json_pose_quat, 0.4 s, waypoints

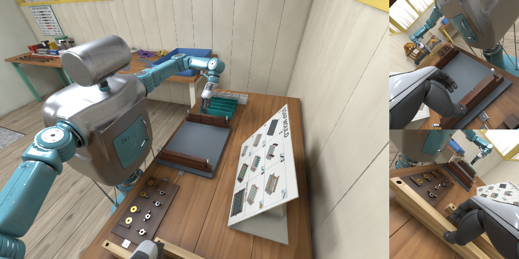R 484 -376 73, 0 0 -100, 0 100 0, 30, tips 15 24 124, 21 70 125, 4 70 125. L 396 347 130, -3 4 -100, 5 100 4, 45, tips 15 -17 125, 21 -76 125, 4 -77 125. Base. Camera 688 -450 660, -33 70 -63, 92 38 -7
{"right": {"position": [0.484, -0.376, 0.073], "rotation": [0.001, -0.001, 1.000, 0.001], "gripper": 0.030, "thumb": [0.015, 0.024, 0.124], "index": [0.021, 0.070, 0.125], "middle": [0.004, 0.070, 0.125]}, "left": {"position": [0.396, 0.347, 0.130], "rotation": [0.014, -0.025, -0.999, -0.021], "gripper": 0.045, "thumb": [0.015, -0.017, 0.125], "index": [0.021, -0.076, 0.125], "middle": [0.004, -0.077, 0.125]}, "base": [0.000, 0.000, 0.000]}

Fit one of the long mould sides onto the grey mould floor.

{"right": {"position": [0.485, -0.377, 0.047], "rotation": [0.000, 0.001, 1.000, -0.001], "gripper": 0.031}}
